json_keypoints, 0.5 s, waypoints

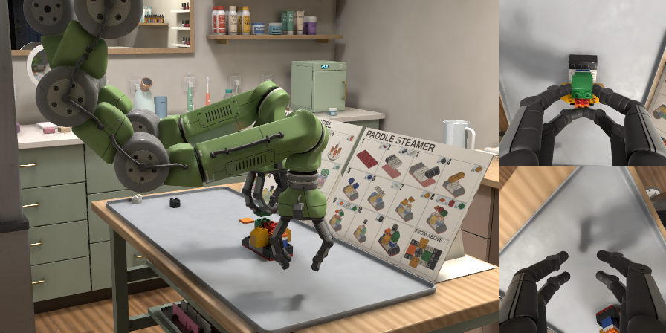R 419 -300 899, 0 0 -100, -79 62 0, 42, tips 18 -29 147, 18 29 146, -18 29 147, -18 -29 146. L 491 -48 930, 0 0 -100, 100 3 0, 25, tips 19 19 146, 18 -22 146, -18 -4 140, -18 6 141. Base. Camera -249 -1289 1348, 48 85 -21, 87 -49 0
{"right": {"points": [418.6, -300.0, 1018.5, 443.2, -319.4, 898.6, 394.4, -281.0, 898.4], "thumb": [18.0, -28.9, 146.9], "index": [18.4, 29.2, 146.4], "middle": [-18.4, 28.8, 146.7], "ring": [-18.4, -28.6, 146.3]}, "left": {"points": [491.6, -47.6, 1050.2, 513.8, -47.2, 930.2, 469.2, -48.6, 930.3], "thumb": [19.0, 18.8, 145.5], "index": [18.4, -21.7, 146.0], "middle": [-18.4, -3.9, 140.3], "ring": [-18.4, 5.8, 141.0]}, "base": [0.0, 0.0, 0.000]}

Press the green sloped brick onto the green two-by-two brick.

{"right": {"points": [418.3, -300.9, 1018.6, 443.2, -320.6, 898.7, 393.9, -281.7, 898.5], "thumb": [18.0, -29.6, 146.9], "index": [18.4, 29.1, 146.4], "middle": [-18.4, 28.6, 146.7], "ring": [-18.4, -28.2, 145.9]}, "left": {"points": [492.5, -50.5, 1038.2, 507.1, -50.4, 918.2, 477.4, -50.8, 918.3], "thumb": [18.0, -11.3, 130.4], "index": [18.4, 23.2, 120.0], "middle": [-18.4, 20.2, 124.3], "ring": [-18.4, -21.2, 123.8]}, "base": [0.0, 0.1, 0.000]}
